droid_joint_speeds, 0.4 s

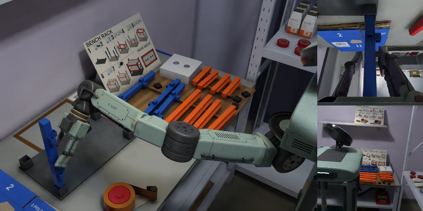R joints -52 108 102 64 115 93 85, 835 406 177, 4 73 -68, -100 6 0, 38. Torso joints 618. Base. Camera 134 876 1043, 42 -65 -63, -83 -56 2

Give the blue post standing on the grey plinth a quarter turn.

[0.01, 0.11, -0.09, 0.12, -0.10, 0.15, -0.12, 0.68, 0.000, 0.000, 0.000, 0.000]
